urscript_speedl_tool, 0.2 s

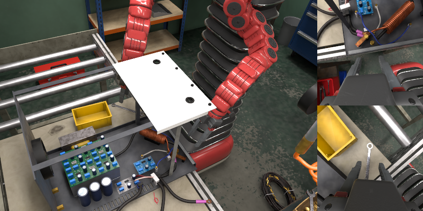R -105 820 841, -18 98 7, 34 0 94, 45. L 189 820 621, -39 91 -17, -40 0 91, 45. Camera 916, 4 72 69, 100 -6 0

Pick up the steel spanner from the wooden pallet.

speedl(in_tool([-0.003, 0.000, 0.004, 0.00, 0.00, 0.00]), a=5) # right
rq_move(112) # right
speedl(in_tool([0.000, 0.000, 0.000, 0.00, 0.00, 0.00]), a=5) # left
rq_move(112) # left
